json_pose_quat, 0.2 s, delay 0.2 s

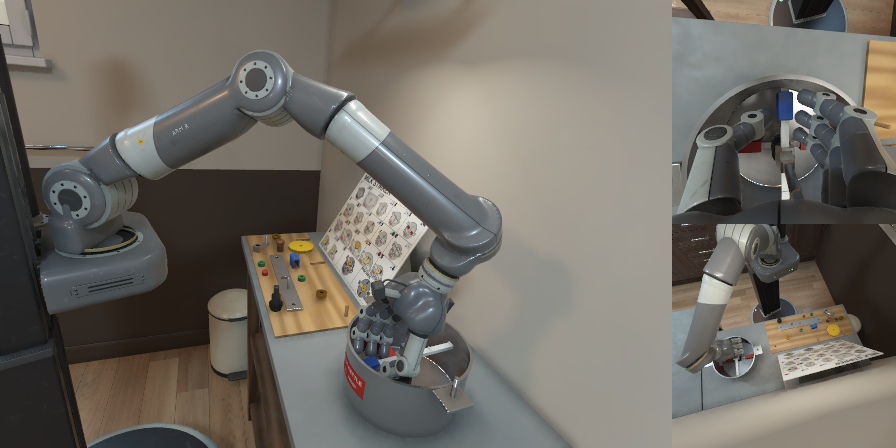R 420 -447 85, -29 24 -92, 34 93 14, 29, tips 0 -27 176, 30 25 178, 0 25 178, -30 25 178. Camera 24 -788 525, 58 73 -36, 80 -59 9
{"arm": {"position": [0.420, -0.447, 0.085], "rotation": [0.168, -0.160, -0.968, -0.098], "gripper": 0.029, "thumb": [0.000, -0.027, 0.176], "index": [0.030, 0.025, 0.178], "middle": [0.000, 0.025, 0.178], "ring": [-0.030, 0.025, 0.178]}}

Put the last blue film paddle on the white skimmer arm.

{"arm": {"position": [0.420, -0.448, 0.108], "gripper": 0.028, "thumb": [0.000, -0.028, 0.176], "middle": [0.000, 0.024, 0.178], "ring": [-0.030, 0.024, 0.178]}}
